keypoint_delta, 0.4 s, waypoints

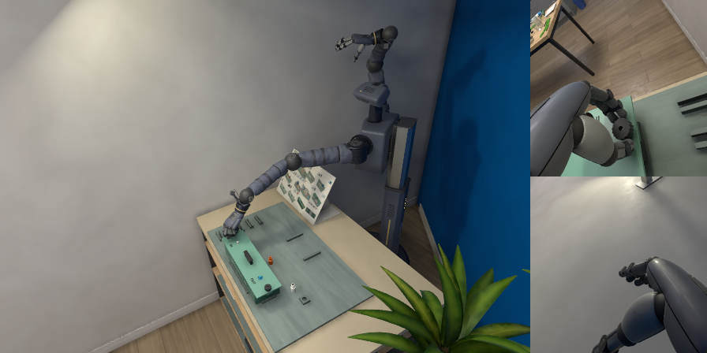R 382 393 1732, -61 73 31, -79 -60 -13, 96, tips 15 -12 123, 21 106 124, 4 106 125, -13 107 122, -28 104 102. L -275 1108 1232, -4 100 4, 76 0 65, 31, tips 15 -24 125, 24 -69 125, 6 -70 125, -9 -40 64, -21 -39 59. Base. Camera 1219, -5 53 84, 100 10 0

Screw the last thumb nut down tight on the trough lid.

R499499500503501500502503501t500500500 L521503500427495511487495492t500494500i500504500m500505500r500500502l500500501 B500500500
